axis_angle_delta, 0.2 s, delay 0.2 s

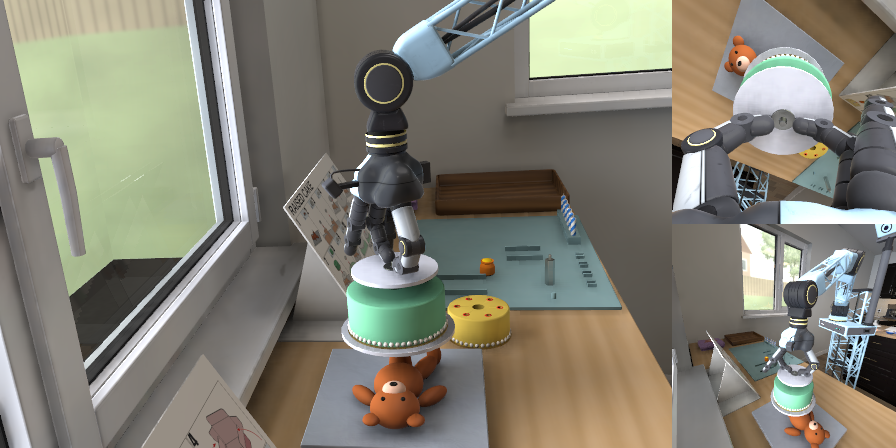R 699 553 996, -1 2 -100, 77 -64 -2, 22, tips 0 -25 158, 30 110 169, 0 21 159, -30 100 173. Camera 235 1447 1398, 51 -81 -31, -86 -51 -9

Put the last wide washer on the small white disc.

position: 0.0 0.0 0.0; gripper: 2.6; thumb: 0.0 -0.2 0.0; index: 0.0 -0.2 0.2; middle: 0.0 0.2 0.0; ring: 0.0 0.0 0.0
